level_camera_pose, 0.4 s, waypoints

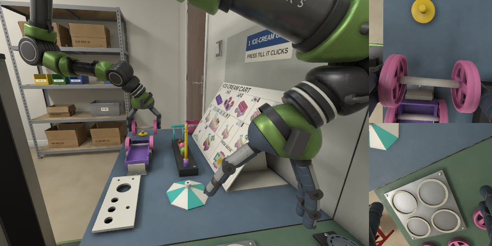R 117 193 223, -17 98 2, 97 17 -17, 126, tips 0 -75 146, 12 74 147, -12 74 147. L -169 228 704, -2 98 18, 99 -1 15, 102, tips 0 59 146, 12 -59 147, -12 -60 146. Base. Camera 313, 0 29 96, 100 -1 0
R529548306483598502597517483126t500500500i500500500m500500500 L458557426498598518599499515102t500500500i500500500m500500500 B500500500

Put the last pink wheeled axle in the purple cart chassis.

R529548306482598502597518483126 L460546400499600507599500517087t500483501i500514501m500515501
